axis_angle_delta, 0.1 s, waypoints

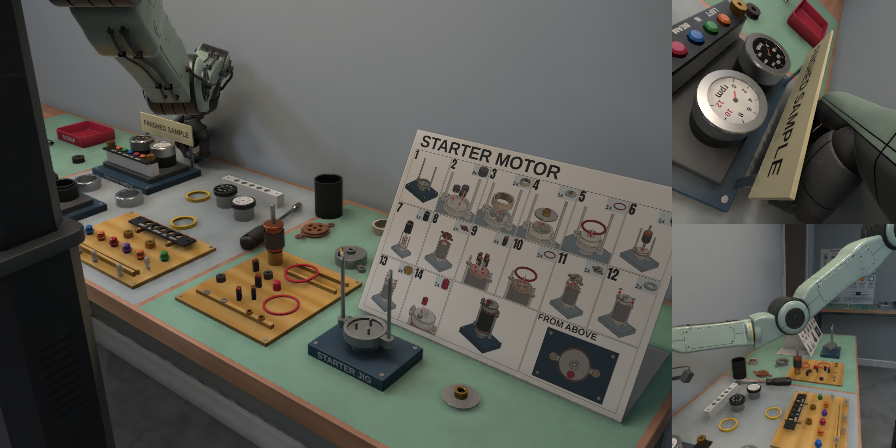R 629 498 12, 5 -14 -99, 14 98 -13, 0, tips 22 41 129, 25 68 130, 8 53 78, -14 50 70. Base. Camera -421 -728 580, 72 55 -42, 61 -80 -1

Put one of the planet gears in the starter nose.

position: 0.0 0.0 3.4; rotation: -0.64 0.77 0.01 0.5; gripper: 0.0; thumb: 0.0 0.7 -0.3; index: 0.1 -0.5 -0.3; middle: 0.0 0.1 -0.1; ring: 0.0 0.1 -0.2
base: 0.1 0.0 0.0
